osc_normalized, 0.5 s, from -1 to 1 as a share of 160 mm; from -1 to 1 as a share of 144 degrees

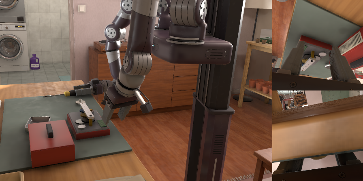R 471 -238 874, 97 25 -8, -25 97 0, 54. L 311 319 971, 25 -40 -88, 86 51 1, 49. Base. Camera 352 1134 1331, -13 -94 -31, -99 12 4

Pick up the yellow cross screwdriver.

[-0.001, 0.003, -0.031, 0.000, 0.000, 0.000, -0.15, 0.000, 0.000, 0.000, 0.000, 0.000, 0.000, -0.05, 0.000, 0.000, 0.000]
